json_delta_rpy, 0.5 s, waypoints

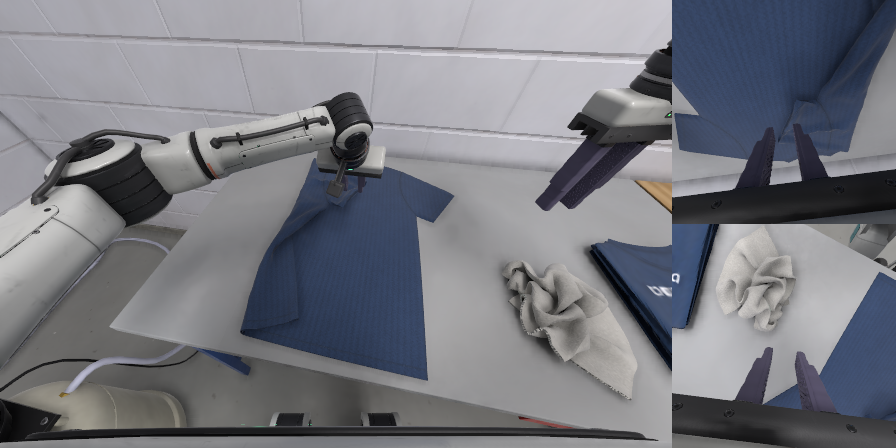R 434 -381 1031, 0 0 -100, -10 99 0, 35. L 613 -45 920, 50 -11 -86, 19 98 -1, 28. Base. Head 0 48. Camera 149 0 1288, 67 0 -74, 0 -100 0

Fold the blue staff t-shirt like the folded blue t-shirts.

{"right": {"position": {"x": -0.1, "y": -0.1, "z": -0.4}, "rotation": {"roll": -0.1, "pitch": 0.0, "yaw": 0.0}}, "left": {"position": {"x": -172.9, "y": 108.5, "z": -14.6}, "rotation": {"roll": 4.1, "pitch": 19.1, "yaw": 14.1}}}
